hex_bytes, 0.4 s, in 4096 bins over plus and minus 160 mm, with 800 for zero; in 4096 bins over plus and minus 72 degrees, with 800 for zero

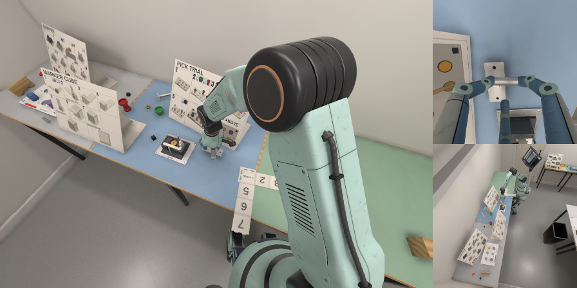R -17 659 365, 0 100 -1, -81 0 -58, 46, tips 0 -27 149, 25 17 148, -32 19 146. Base. Head 5 59. Camera 706, 0 86 52, 100 0 0

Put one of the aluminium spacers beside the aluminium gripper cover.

6BF8CE8008057FB746C6A800800800800800800800800800800800800800800
